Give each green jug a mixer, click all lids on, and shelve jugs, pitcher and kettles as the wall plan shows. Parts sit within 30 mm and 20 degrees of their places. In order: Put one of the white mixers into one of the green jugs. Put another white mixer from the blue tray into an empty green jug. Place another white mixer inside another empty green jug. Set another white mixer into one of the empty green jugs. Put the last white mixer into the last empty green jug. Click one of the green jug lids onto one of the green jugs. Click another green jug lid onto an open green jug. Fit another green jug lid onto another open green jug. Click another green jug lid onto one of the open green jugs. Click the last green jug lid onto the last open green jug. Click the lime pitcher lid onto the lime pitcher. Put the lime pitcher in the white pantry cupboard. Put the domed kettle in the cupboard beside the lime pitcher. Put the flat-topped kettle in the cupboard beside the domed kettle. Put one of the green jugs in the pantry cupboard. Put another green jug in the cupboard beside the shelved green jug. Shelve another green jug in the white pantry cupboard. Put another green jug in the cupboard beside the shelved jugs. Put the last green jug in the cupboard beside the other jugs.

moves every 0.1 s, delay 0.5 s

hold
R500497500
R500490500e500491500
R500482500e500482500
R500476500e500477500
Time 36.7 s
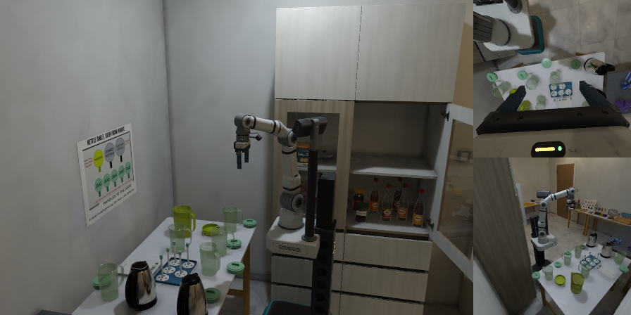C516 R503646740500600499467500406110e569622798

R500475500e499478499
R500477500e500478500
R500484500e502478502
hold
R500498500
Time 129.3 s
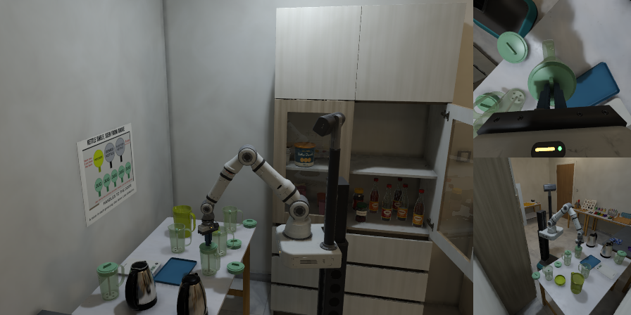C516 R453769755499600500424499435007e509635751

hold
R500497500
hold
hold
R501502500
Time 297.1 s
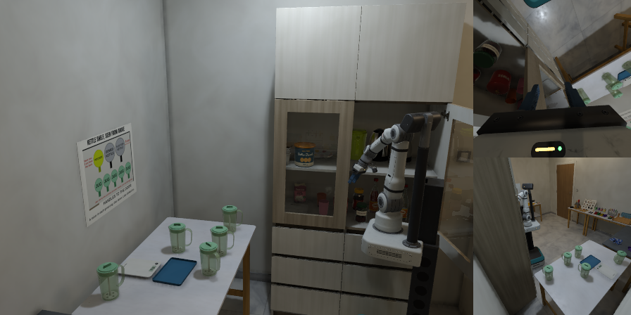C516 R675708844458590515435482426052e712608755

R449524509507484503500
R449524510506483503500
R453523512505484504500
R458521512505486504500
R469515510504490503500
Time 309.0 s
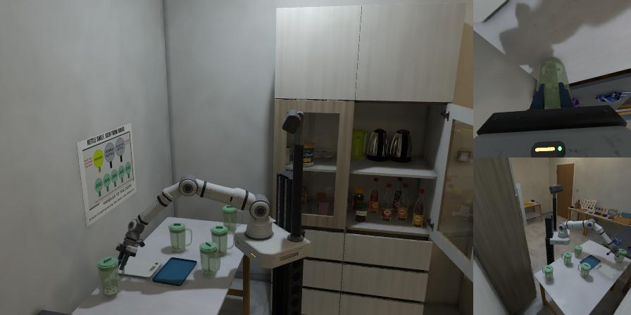C516 R338778713465581453580500440024e432672743

R522481516500503500500
R514488510500502500500
R506495504
hold
hold
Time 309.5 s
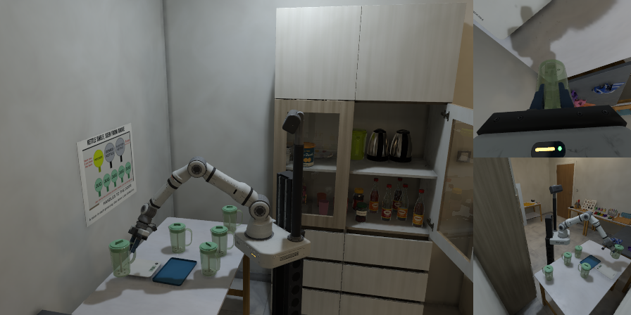C516 R353759724461581456575500434024e445648749

R504495504499500501500
R510490508499501501500
R520482515499503501500
R529477521500505500500
R536472526500506500500
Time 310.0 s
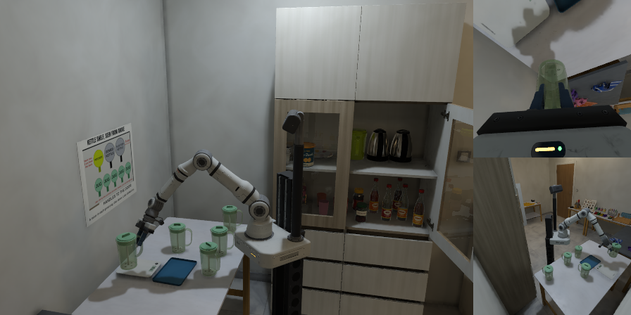C516 R359754729460581458573500431024e451641751

R539471528500506500500
R541471528500506500500
R541471528500506499500
R542471528500506499500
R542471528500506499500
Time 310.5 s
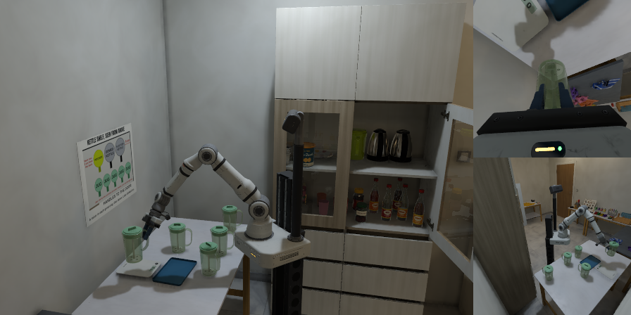C516 R368746736457581459569500428024e458634753

R543472528500506500500
R542471527500506500500
R542471527499507500500
R542471527499507500500
R542471526500508500500
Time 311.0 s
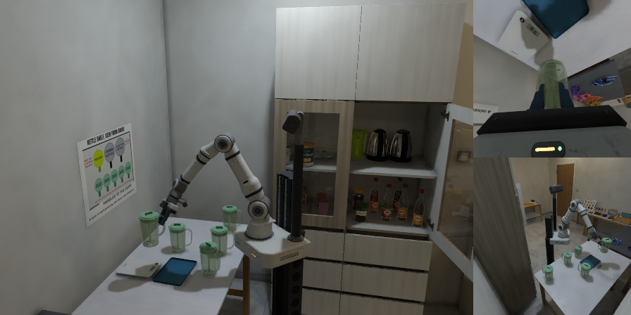C516 R389731751453581464561500421024e480619757

R542470525500508500500
R543470525500509500500
R544471525500509500500
R544472524500510500500
R544472523500510500500
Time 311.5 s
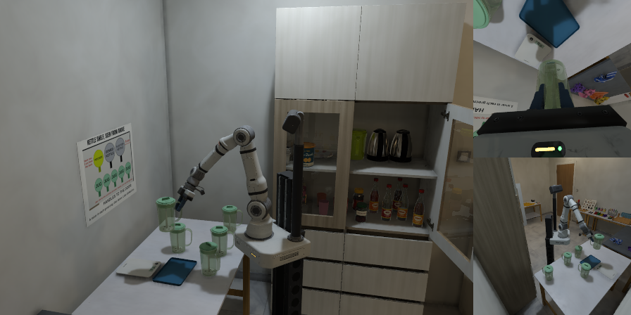C516 R411716765449581470551500414024e506610756

R544472523500511500500
R544472524500511499500
R544471524500512499500
R543470524500512499500
R543469523500512500500
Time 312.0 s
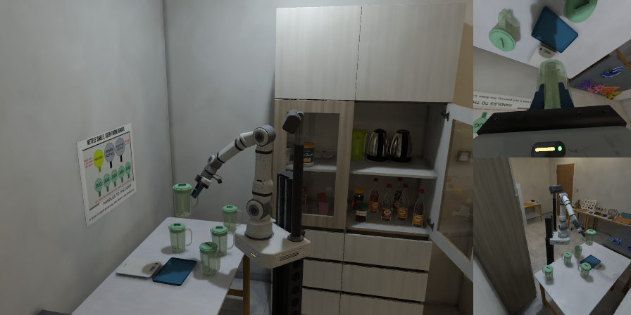C516 R434701777444580478536500407024e531608745

R542467522499512500500
R541465520499513500500
R540464518500515499500
R537465514501517499500
R532469510501517499500
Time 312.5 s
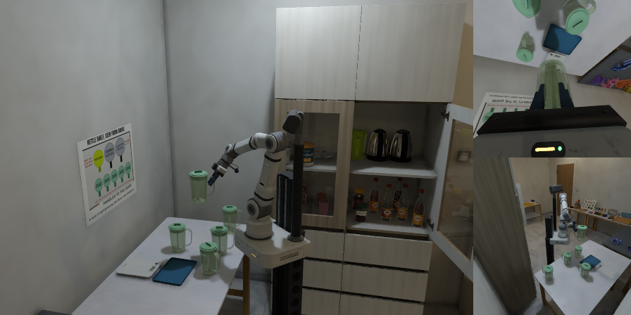C516 R455688788442581489519500402024e545612725

R522477506500513500500
R512486503500509500500
R505494502
hold
hold
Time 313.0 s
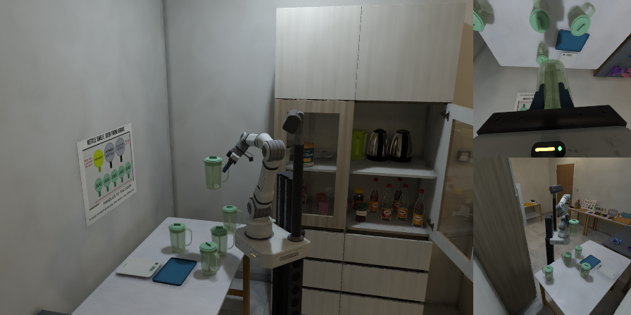C516 R477669798441581505491500400024e540618706

hold
R500499500
hold
B498500496
B495500490
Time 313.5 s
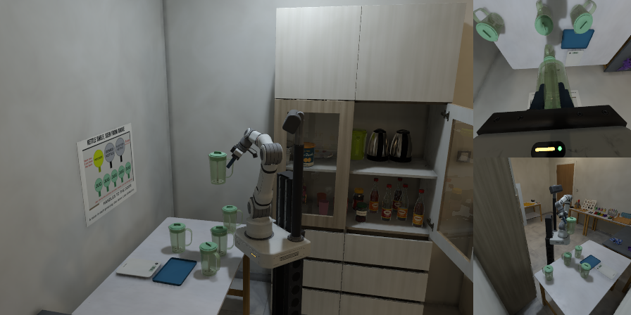C516 R482664799442581511480500402024e537620700

B491500480
B487500468
B483501458
B480501448
B476501439
B473502430
R501499501 B470503421
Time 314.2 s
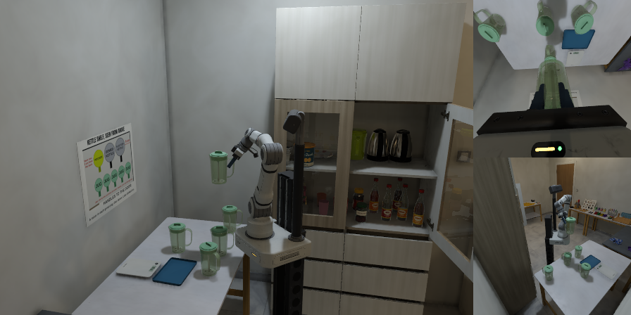C516 R484664800442581512479500402024e538620701

B467504413
R500500500500501500500 B464505406
R501500500 B462506401
B462505398
B461507393
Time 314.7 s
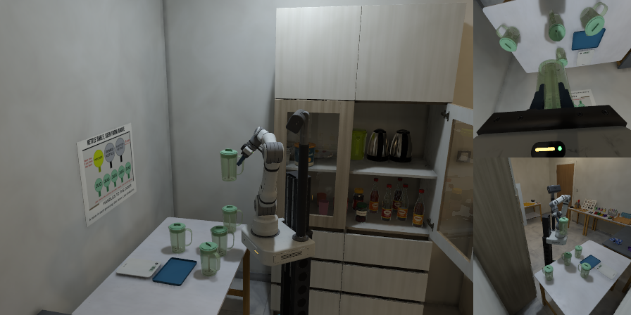C516 R500664812445581519467500406024e540620707

B457511392
R503498496501500501500 B456511394
R503498496 B460506403
B460509405
B457515417
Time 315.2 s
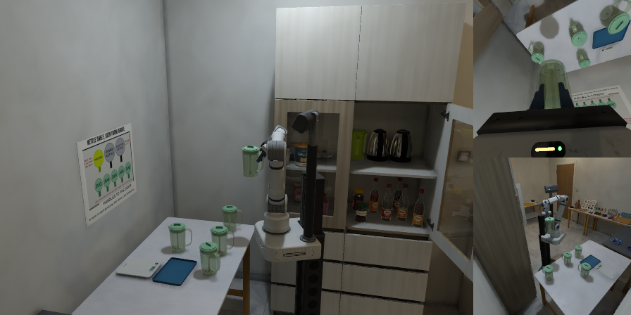C516 R529664826451581532446500416024e544620717

B459511420
B462507421
B462513425
B463516427
B466511430
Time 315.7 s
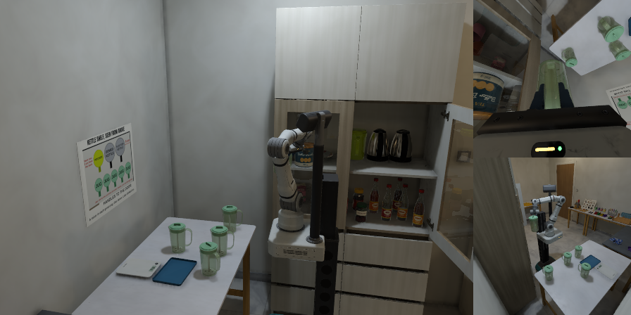C516 R579665839467581548417499444024e550620728

B467512433
B467517443
B470515445
R498499499 B474513450
B475516462
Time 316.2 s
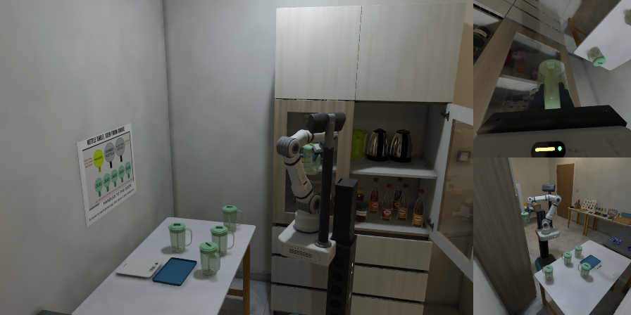C516 R622664826482580557405500470024e561620733

B478518469
R497497492 B482516476
B485516482
B488518494
B493518501
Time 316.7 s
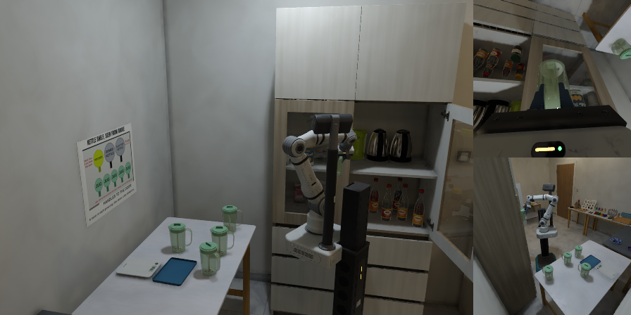C516 R651664817496581559400500494024e570620738

hold
hold
R500500501500499500500
hold
hold
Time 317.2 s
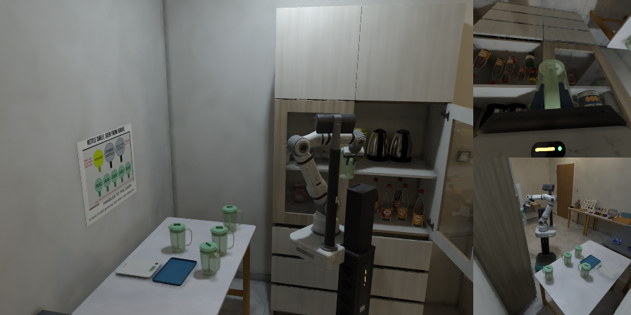C516 R664664808502581559400500504024e575620738

hold
hold
hold
hold
hold
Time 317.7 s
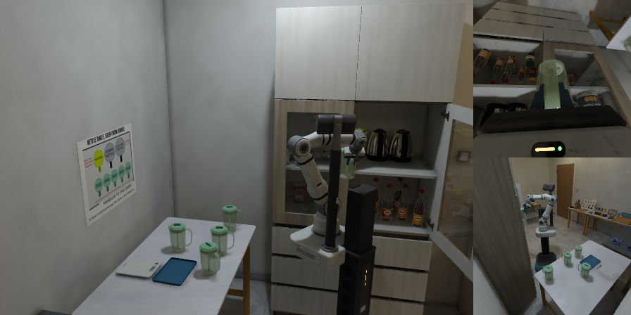C516 R664664806502581559400500503024e575620737

R505499501 B500500500
R511499501
R521499504
R531500505500499500500
R541499505
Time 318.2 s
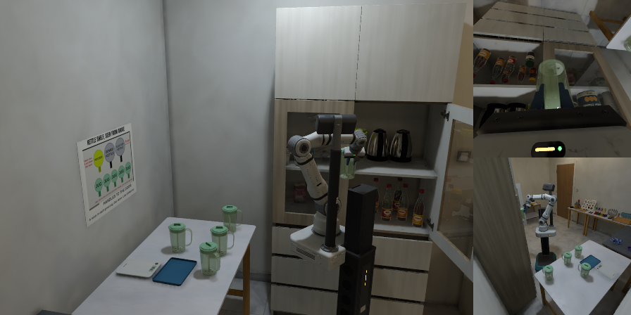C516 R664664807502581559400500503024e575620737

R546499507500499500500
R547499508500499500500
R545499511501498500500
R537499517
R526499523501501499500
